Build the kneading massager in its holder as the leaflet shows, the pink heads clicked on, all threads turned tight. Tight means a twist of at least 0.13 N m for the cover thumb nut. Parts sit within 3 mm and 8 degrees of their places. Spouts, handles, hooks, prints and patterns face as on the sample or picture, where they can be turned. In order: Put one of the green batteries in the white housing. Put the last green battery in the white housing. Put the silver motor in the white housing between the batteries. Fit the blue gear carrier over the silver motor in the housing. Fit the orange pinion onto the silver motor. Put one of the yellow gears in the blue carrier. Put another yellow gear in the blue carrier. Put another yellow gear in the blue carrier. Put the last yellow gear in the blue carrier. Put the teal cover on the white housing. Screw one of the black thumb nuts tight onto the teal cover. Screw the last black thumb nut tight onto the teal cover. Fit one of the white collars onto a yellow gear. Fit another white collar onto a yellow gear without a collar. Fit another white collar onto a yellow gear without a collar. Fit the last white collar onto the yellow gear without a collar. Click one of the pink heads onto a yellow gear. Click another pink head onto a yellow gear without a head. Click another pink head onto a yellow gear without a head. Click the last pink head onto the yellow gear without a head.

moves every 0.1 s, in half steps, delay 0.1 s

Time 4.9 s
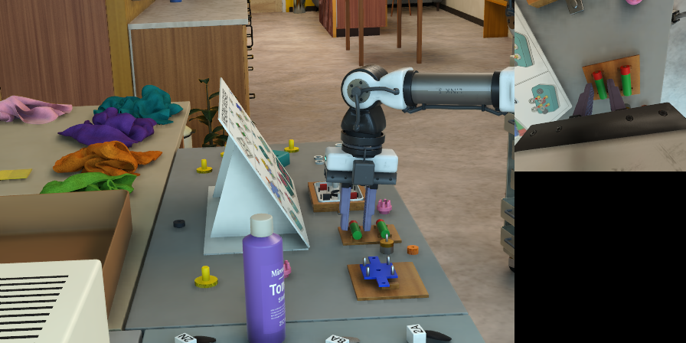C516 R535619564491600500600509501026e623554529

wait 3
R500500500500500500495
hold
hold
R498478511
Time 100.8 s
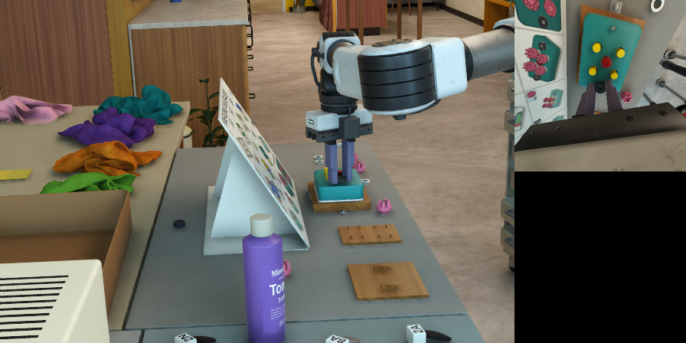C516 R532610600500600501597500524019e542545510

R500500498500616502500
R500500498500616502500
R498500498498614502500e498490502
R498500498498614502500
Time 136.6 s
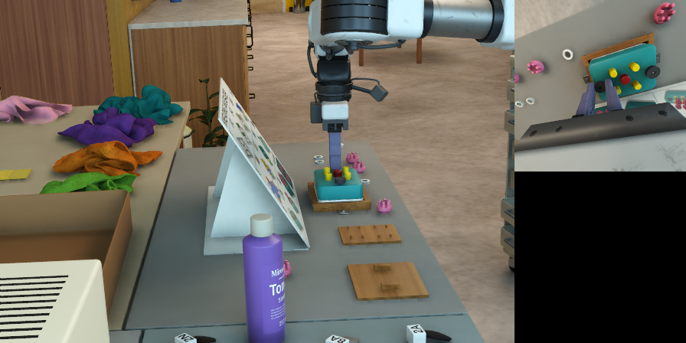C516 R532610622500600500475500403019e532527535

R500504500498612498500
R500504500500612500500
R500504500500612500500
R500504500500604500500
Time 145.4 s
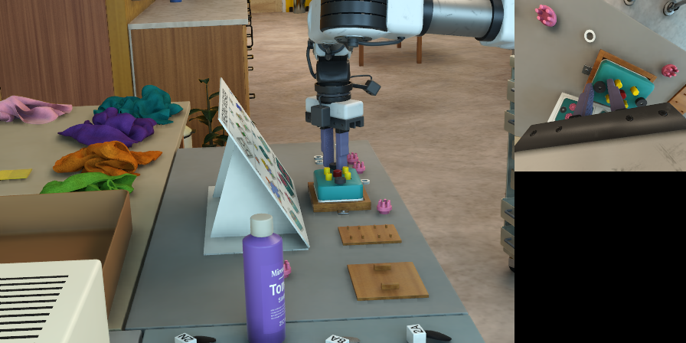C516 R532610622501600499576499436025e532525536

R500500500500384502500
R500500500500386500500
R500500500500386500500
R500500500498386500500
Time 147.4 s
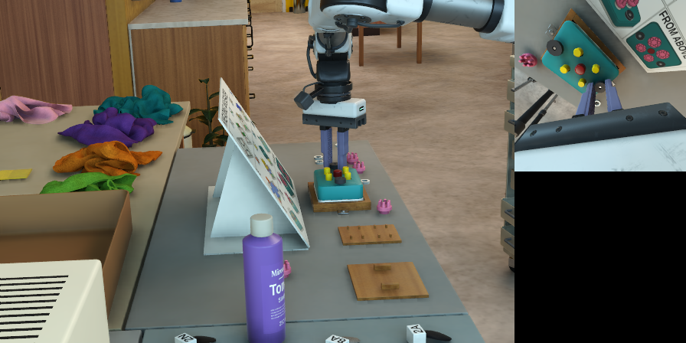C516 R532610622500600499425501566019e532520538

R500500500502614498500
R500500500500614498500
R500500500500614498500
R500500500500614500500
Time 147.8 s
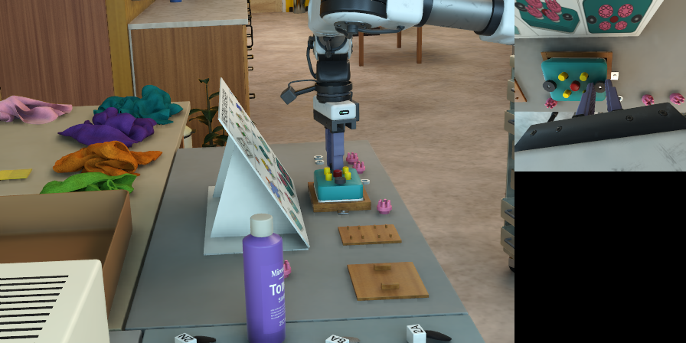C516 R532610622500600499495501600019e532522537

R500500500500614500500
R500500500500614498500
R500500500500614498500
R500500500500614498500
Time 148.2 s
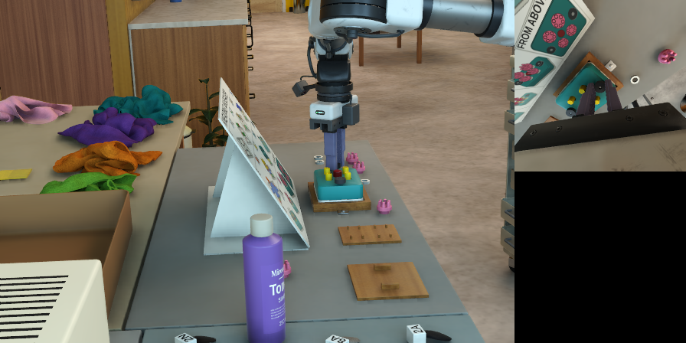C516 R532610622500600499569501573019e532523537

R500500500502614498500
R500500500502614498500
R500500500500614498500
R500500500500614498500
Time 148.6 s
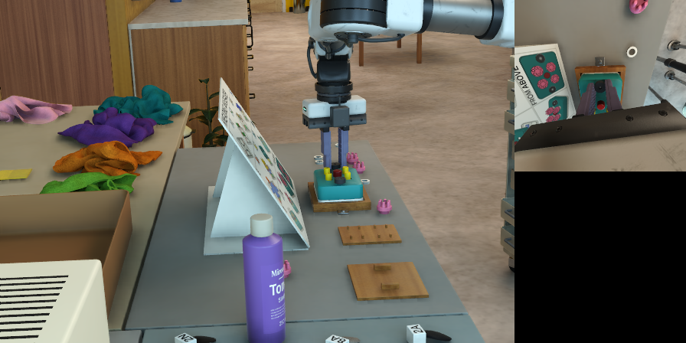C516 R532610622500600499600500501019e532525536

R500500500500614498500
R500502500500614498500
R502502500500614498500
R500502500498614498500
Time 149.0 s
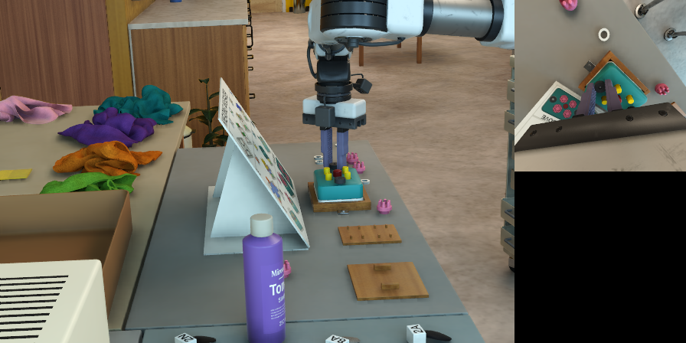C516 R532610622500600500570500429019e532526535

R500500500498614498500
R500500500500614498500
R500500500500614498500
R500500500500614500500
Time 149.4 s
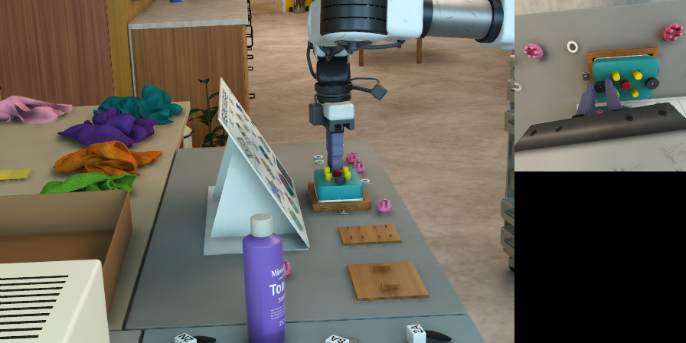C516 R532610622501600500498500400018e532527535

R500500500500614500500
R500500500500614500500
R500500500500614500500
R500500500500616500500
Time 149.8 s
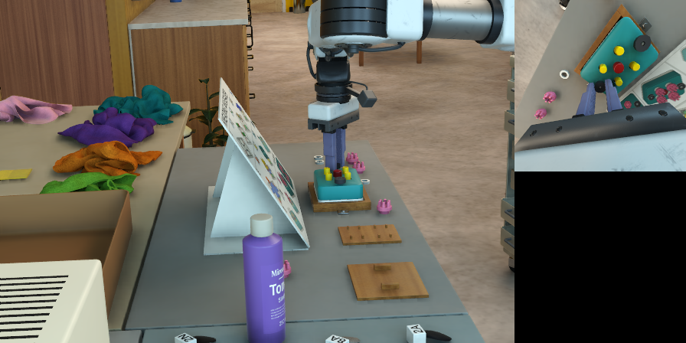C516 R532610622500600499426500432018e532528535

R500500500500608498500
R500500500500570498500
R500500500500528500500
hold
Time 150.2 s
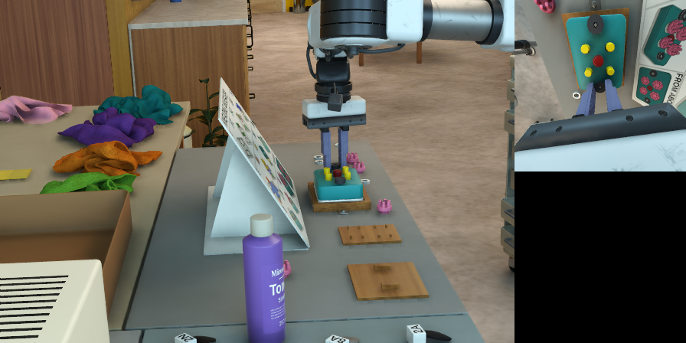C516 R532610622500600499401500487018e532528535

hold
R500500500500486500510
R500500500500468500507
R500500500500434500500
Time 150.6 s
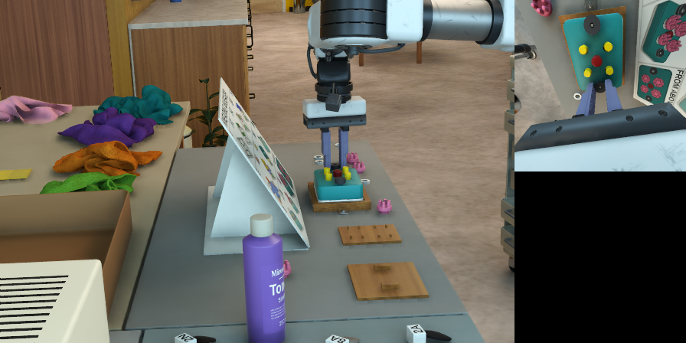C516 R532610622500600499402500481018e532528535

R500500500500406500500
R500500500500390500500
R500500500500386500500
R500500500500386500500
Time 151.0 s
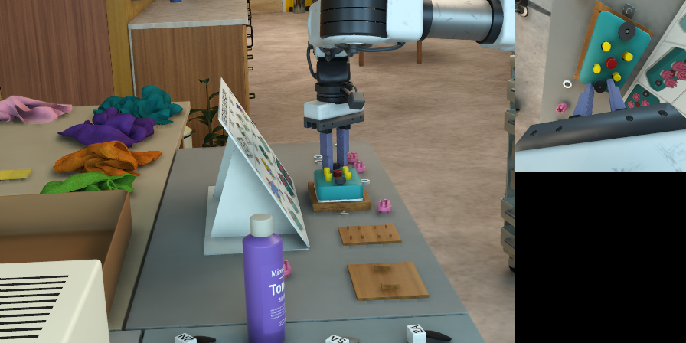C516 R532610622500600499433500425025e532527535

R500500500500386500500
R500500500498386500500
R500500500498386500500
R502500500500386502500e500502500
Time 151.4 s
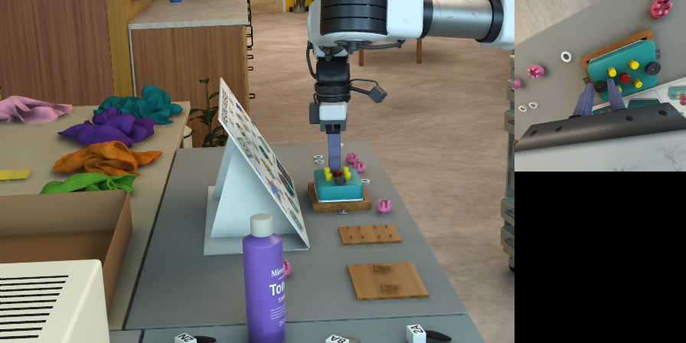C516 R532610622501600499508499400025e532526536

R502500500500386502500
R500500500500384500500
R498500500500384500500
R500500500500386502500
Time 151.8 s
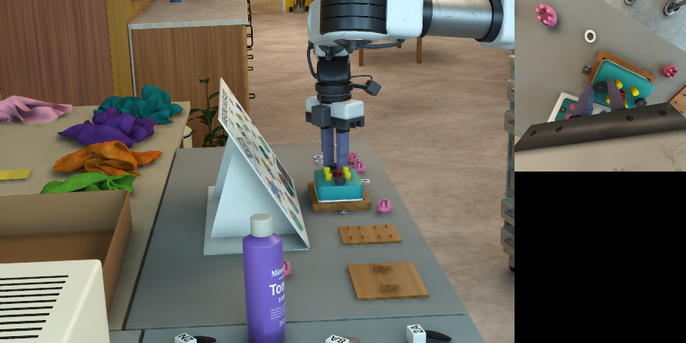C516 R532610622501600499571499429025e532527536

R502500500500386502500
R500500500500386500500
R500500500500386500500
R500500500500386502500
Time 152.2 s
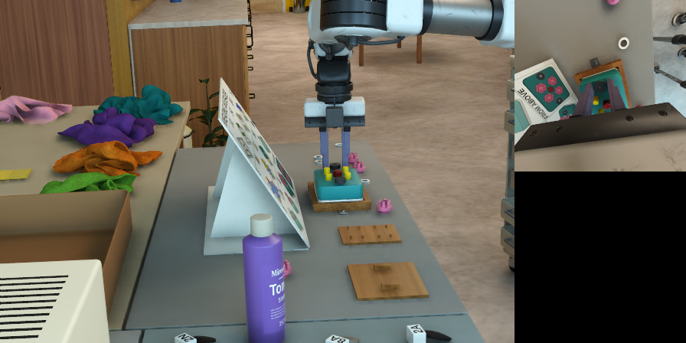C516 R532610622501600499599499512025e532525536

R500500500498386502500
R500500500500386500500
R500500500500386500500
R500500500500386502500
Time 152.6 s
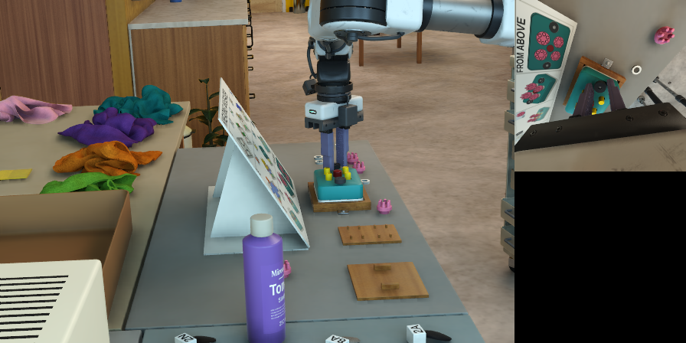C516 R532610622501600499560500580025e532523536

R500500500500386502500
R500500500500386500500
R500500498500386500500
R500500500500386500500
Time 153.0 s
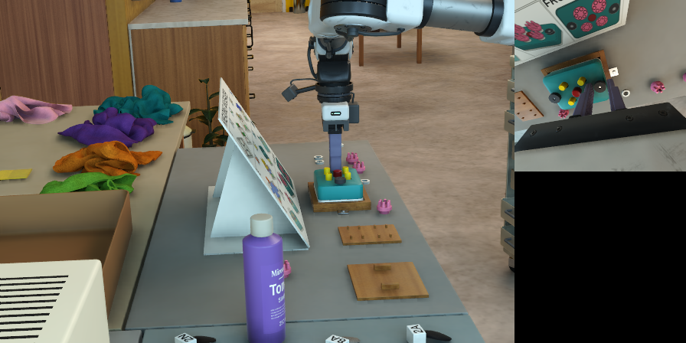C516 R532610622500600499484501599025e532522537

R500500500500386500500
R500500500498384500500
R500500500498394500484
R500500500500444502500
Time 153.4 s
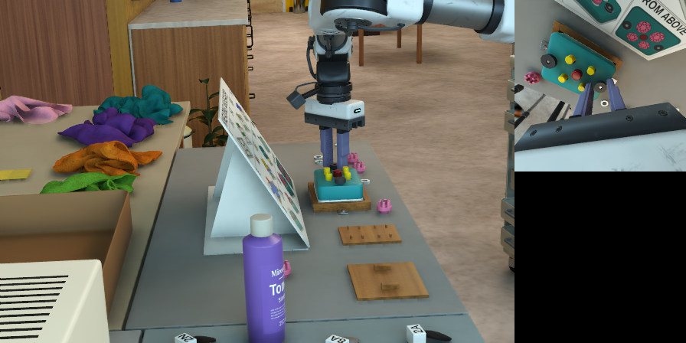C516 R532610622501600499424501565025e532520537

R500500500500502500500
R500500500500560500500
R500500502500594500500
R500500500500612500500
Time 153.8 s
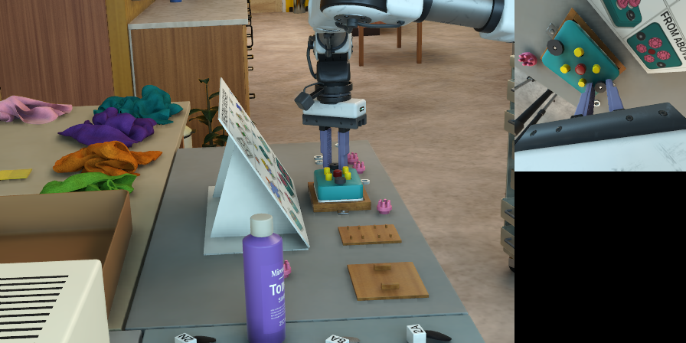C516 R532610622500600499425501566019e532520538

R500500500500614498500
R500500500500614498500
R500500500500614498500
R500500500500614500500
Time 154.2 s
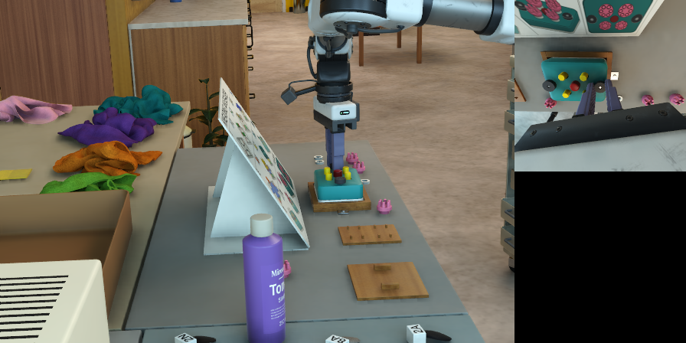C516 R532610622500600499484501599019e532522537

R500500500500614498500
R500500500500614498500
R500500500502614498500
R500500500502614498500
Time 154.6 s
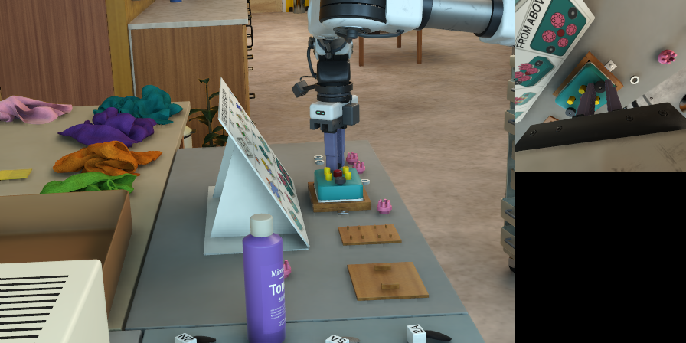C516 R532610622500600499568501573019e532523537

R500500500502614498500
R500500500500614498500
R500500500500614498500
R500500498500616498500
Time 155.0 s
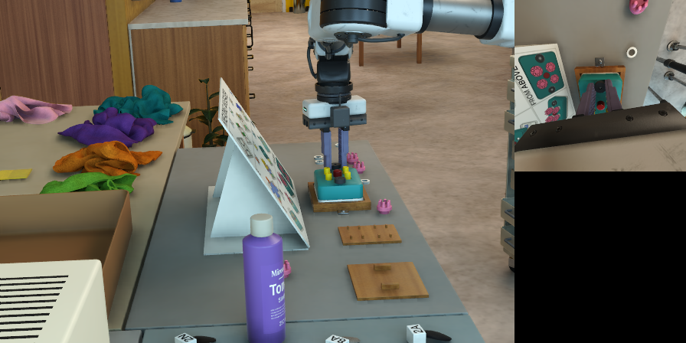C516 R532610622500600499600500502019e532525536

R500500498500616498500
R500500498500614498500
R500500500500614498500
R500500500500614500500
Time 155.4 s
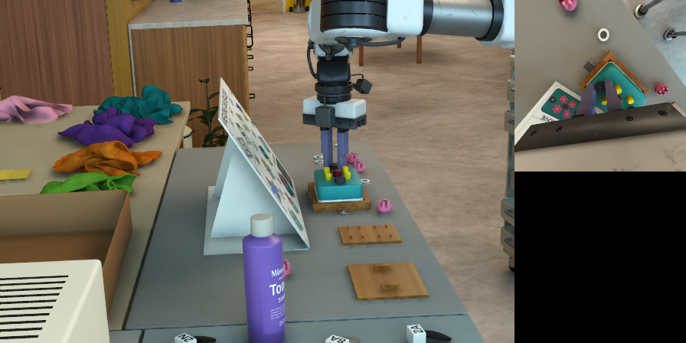C516 R532610622500600500570500429018e532526535

R500500500498614500500
R500500500498614500500
R500500500498614498500
R500500500500614498500
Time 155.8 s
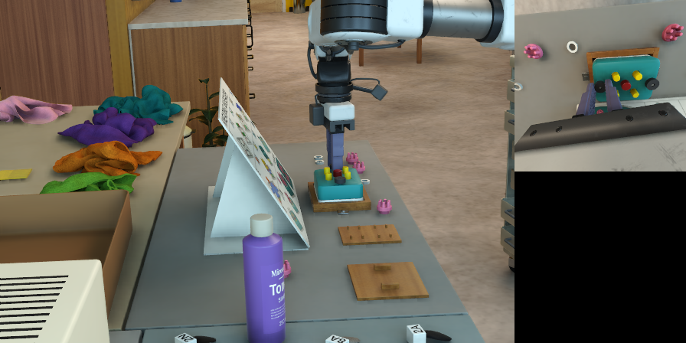C516 R532610622500600500497500400018e532527535

R500500500500614498500
R500500500500616500500
R500500500500616500500
R500500500500614500500
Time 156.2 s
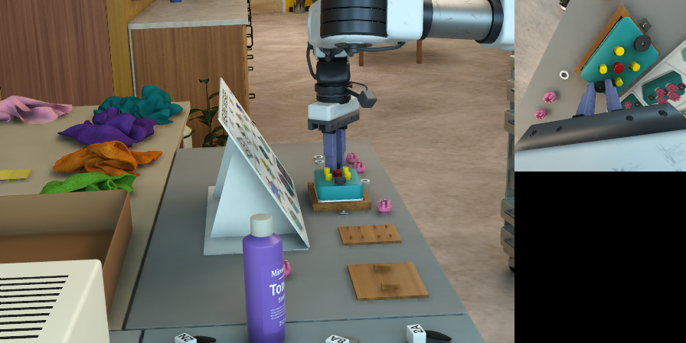C516 R532610622500600499426500433018e532528535

R500500500500606500500
R500500500500570500500
R500500500500530500500
hold
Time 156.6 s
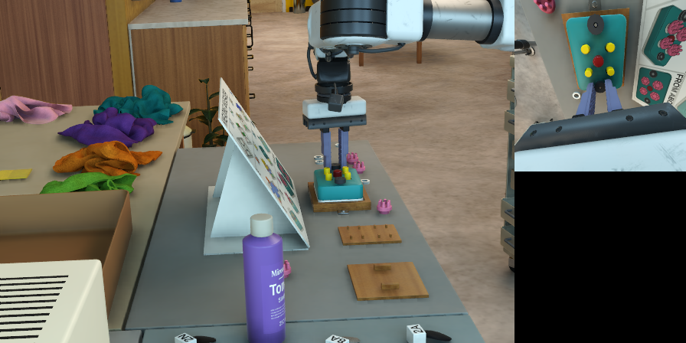C516 R532610622500600499401500487018e532528535

hold
R500500500500486500510
R500500500500468500507
R500500500500434500500
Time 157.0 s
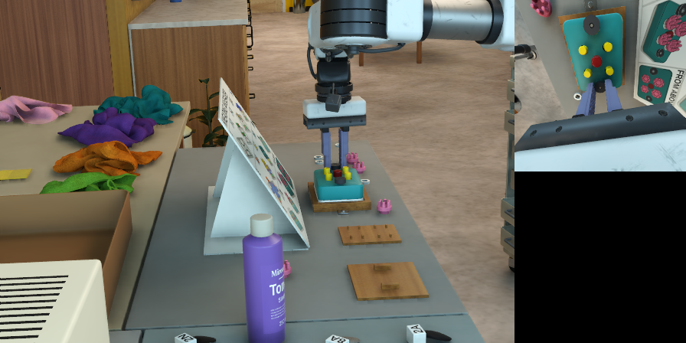C516 R532610622500600499401500485018e532528535

R500500500500416500490
R500500500500448500500
R500500500500498500500
R500500500500530500500
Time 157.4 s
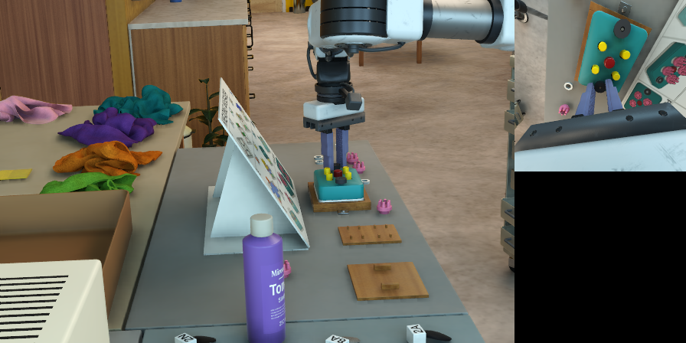C516 R532610622500600499416500445019e532528535

R500500500500540500500
R500500500500542500500
R500500500500540500500
R500500500500526500500
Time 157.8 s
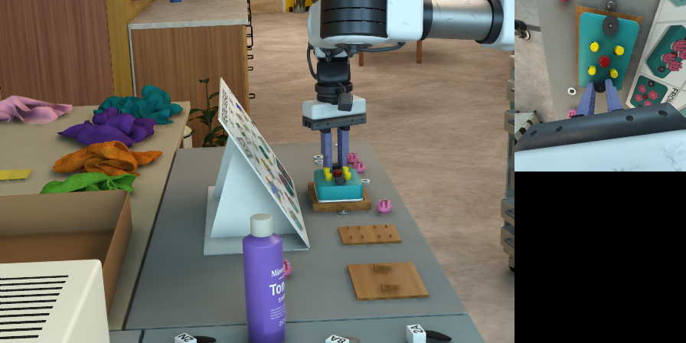C516 R532610622500600499405500469019e532528535

hold
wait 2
R500500500500502500510
R500500500500502500506
hold
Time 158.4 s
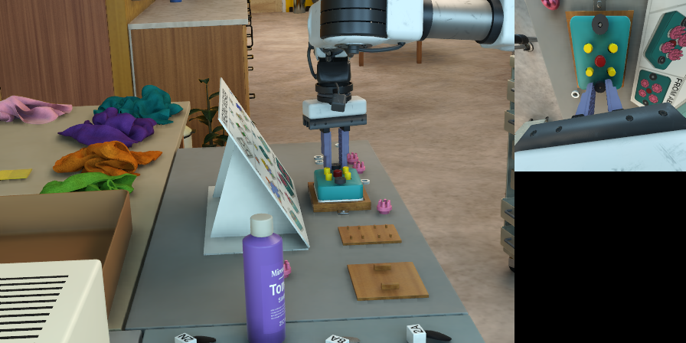C516 R532610622500600499403500477019e532528535

hold
R500496500
R500478500500498500500
R503460504500496500500
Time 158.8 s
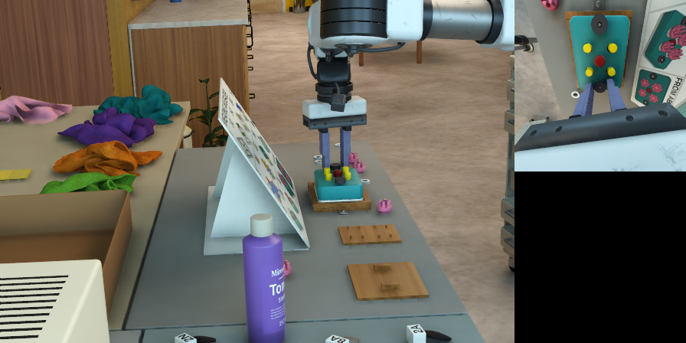C516 R532610622500600499403500477025e532527535

R514458512500492500500
R526470522500488500500
R542500534500486500500
R554530542500486500505
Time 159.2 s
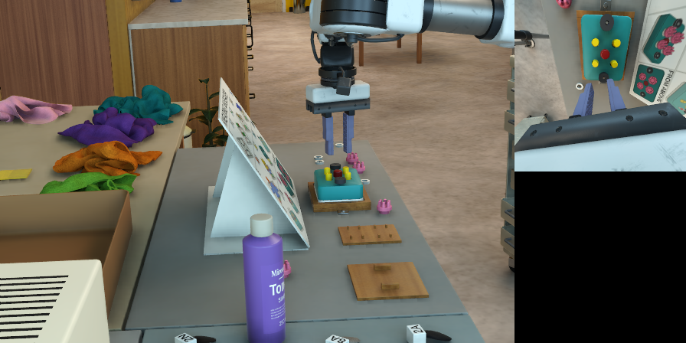C516 R535603625500600499404500471025e531524538

R558554545500488500500
R552562542502488500500
R533558527502490500500
R514548512500492500500
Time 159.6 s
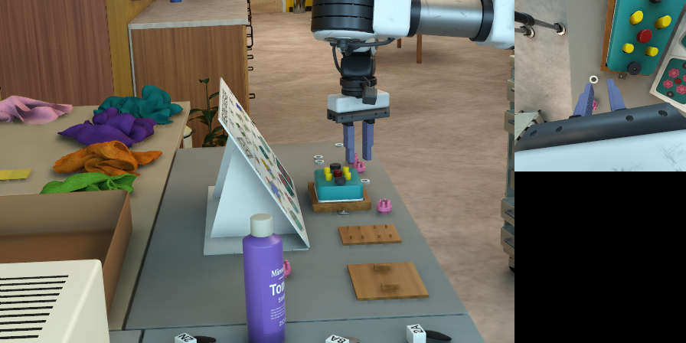C516 R546613633500600500407500462030e529530549

R505528503
R502510500500498500500
hold
hold
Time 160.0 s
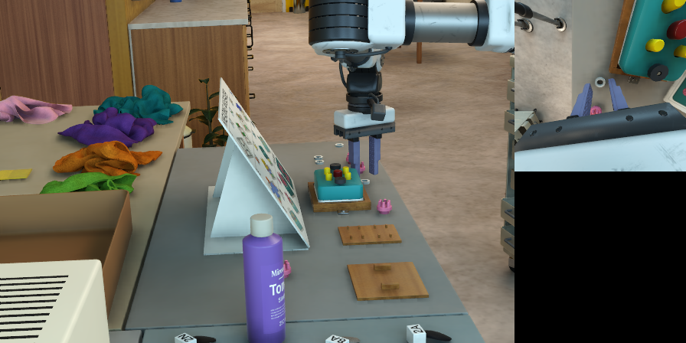C516 R547618634500600500408500460030e528532550

hold
hold
R498508500
R498514502
R500518502
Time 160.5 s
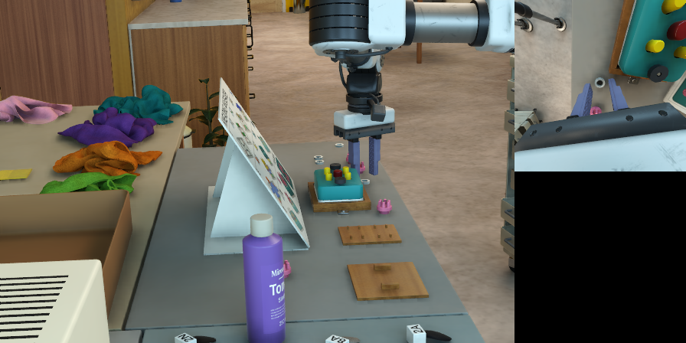C516 R547619634500600500408500460030e528533550

R502516500
R500512500
R500506500
hold
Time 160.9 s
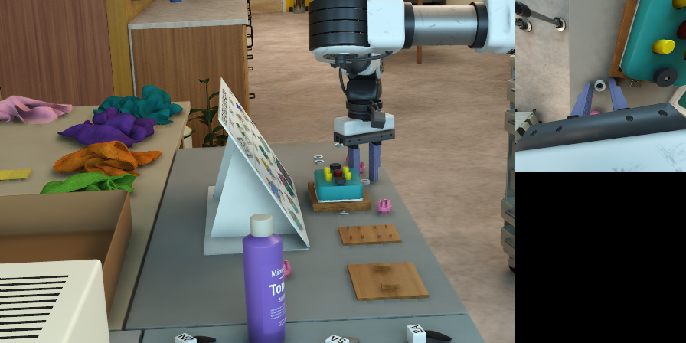C516 R547622634500600500408500460030e528534551

hold
R500500500502500500483
hold
hold
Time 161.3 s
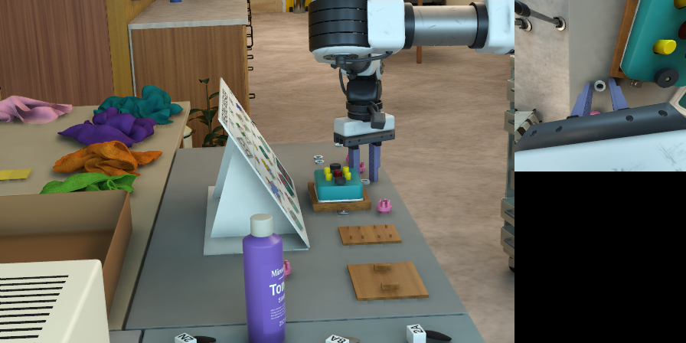C516 R547622634500600500408500460030e528534551

hold
hold
hold
hold
R500500500500500500493
R500500500500500500504
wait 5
R500478498e501492496
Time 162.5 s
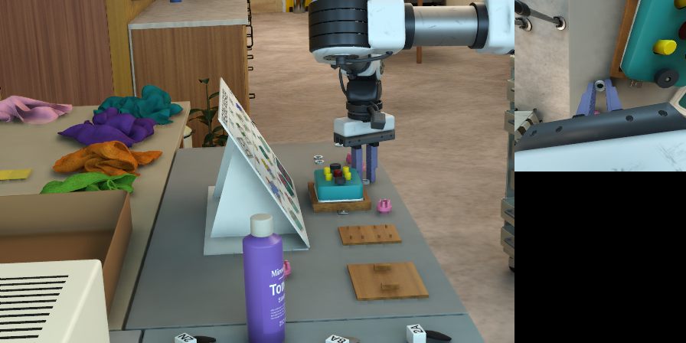C516 R547622634500600500408500460018e528534550

R497454494500504500500e504478485
R490434479500508500500e507468468
R483430458500510500500e513458443
R472438430500512500500e521460419
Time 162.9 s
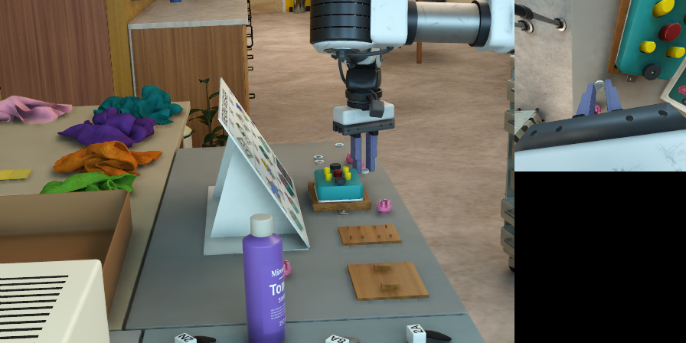C516 R546612631500600501407500463018e530528544

R465456409500512500500
R461470401500512500500
R463482409500512500500
R475506435498512500500
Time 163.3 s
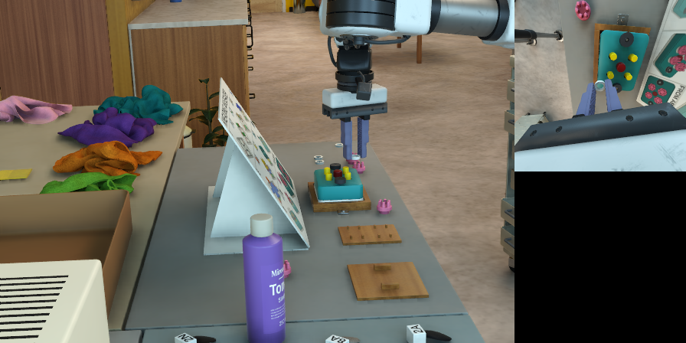C516 R539603613500600501404500471018e537523523

R486524464498508500500
R493522485
R497510494500502500500
R500500500
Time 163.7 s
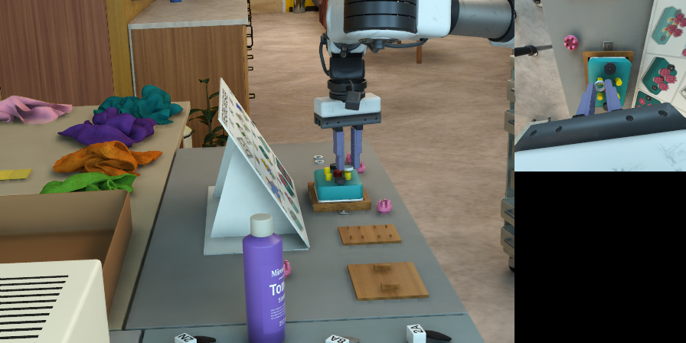C516 R536607606500600500403500476018e538524519

hold
hold
hold
R500502500
R500508500
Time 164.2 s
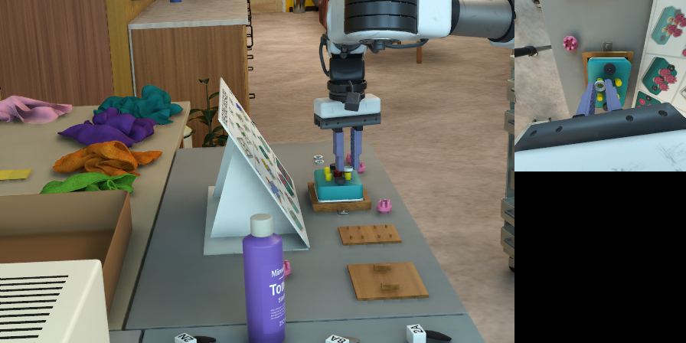C516 R536606607500600501403500476018e538524519

R500512500
R500512502
R500510500
R500510500
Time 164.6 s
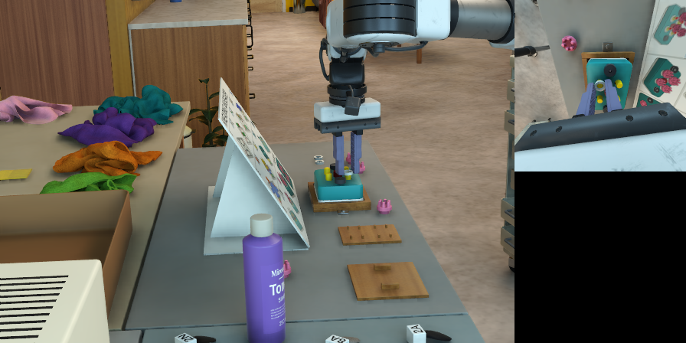C516 R536609607500600501403500476018e538526519

R498512500
R498512502
R500508500500500500510
hold
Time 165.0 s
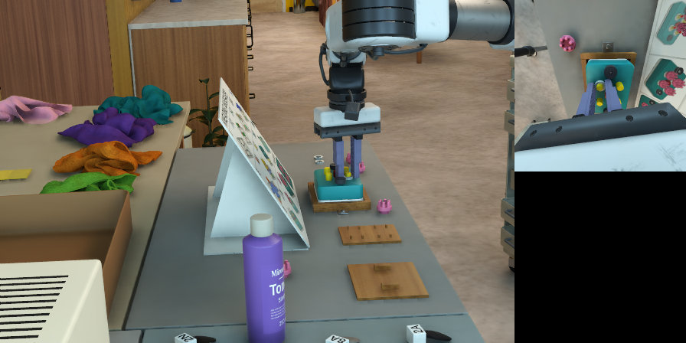C516 R536611607500600501403500476018e538527520

hold
R500500500
hold
hold
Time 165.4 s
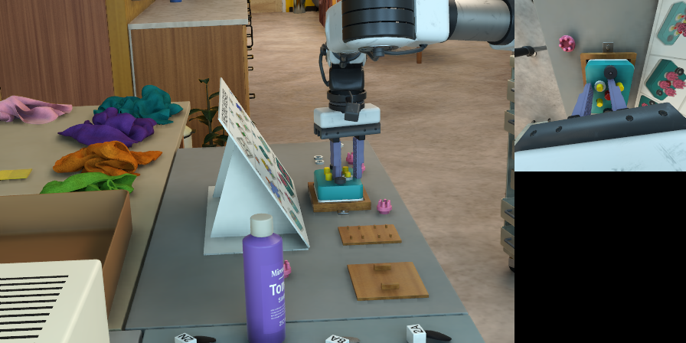C516 R536611607500600501403500476028e538527519

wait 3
R501480508500498500500
R502462524500492500500
R502464559500484500500
R503480593500474500500
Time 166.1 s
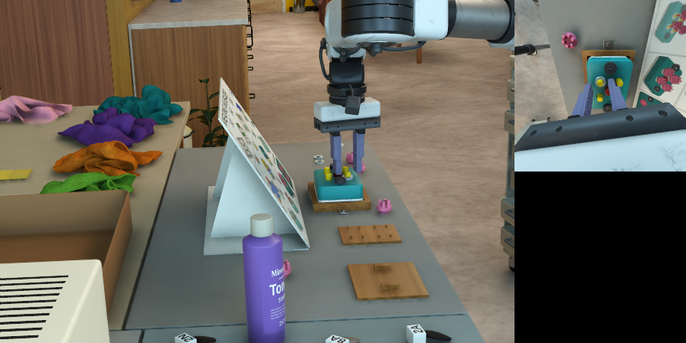C516 R536606610500600501404500473028e536524524

R506498619500466500500
R507510631500462500503
R506516635500460500500
R506518635500458500500
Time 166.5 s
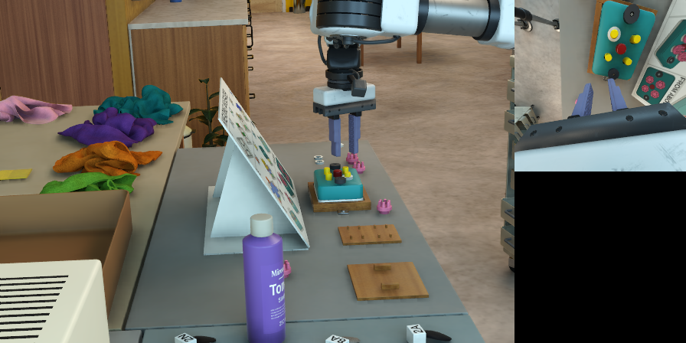C516 R537606634500600500413500451028e529527550

R506518633500456500500
R506516633500458500500
R506516633502458500500
R506518635502458502500
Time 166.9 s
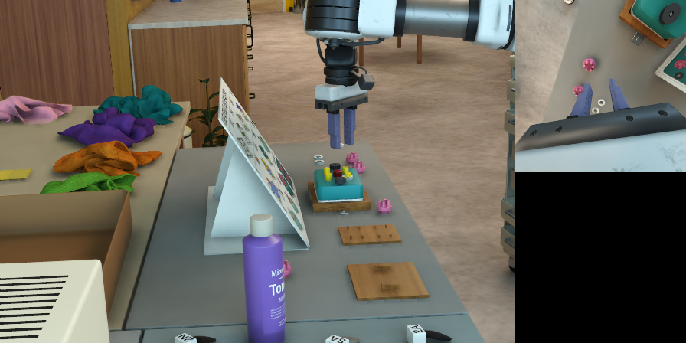C516 R538609661500600499431499427031e530532577

R506518635502458502500
R506518633500458502500
R505518627500460500500
R505520615502464500500
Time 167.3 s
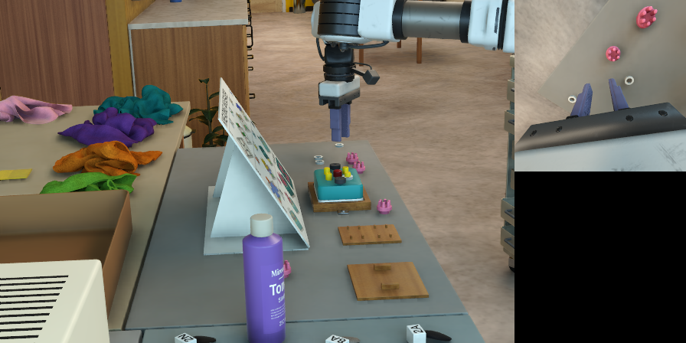C516 R539613689500600499456499410031e539537604

R502524587502474502500
R501526555502484502500
R498518527502492502500
R497508509
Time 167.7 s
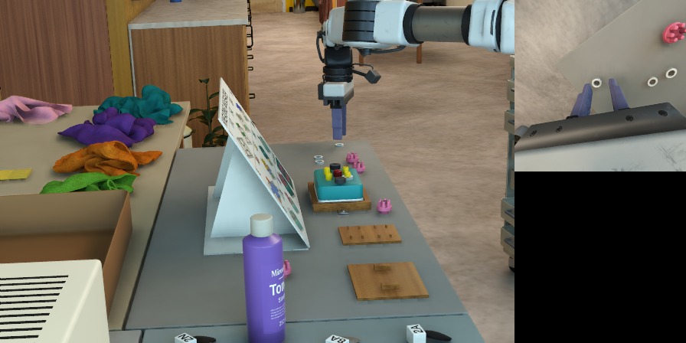C516 R540617704500600500471499404031e548542616

hold
R498500498500500500500
hold
hold
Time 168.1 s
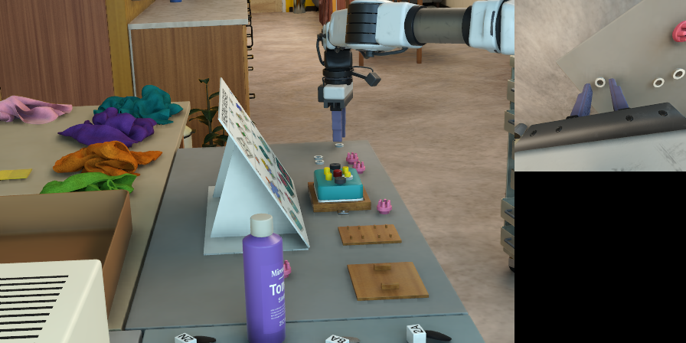C516 R540618705499600500472500404031e548542616

R500508500
R500514500
R500518502
R500516502
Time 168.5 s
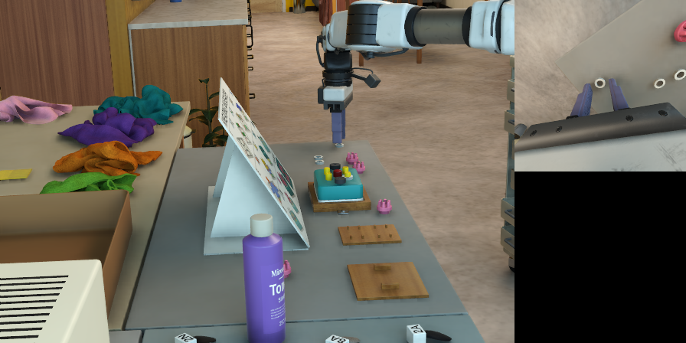C516 R540619705499600500472500404031e548543617

R502512500
R500508500
R500504500
hold
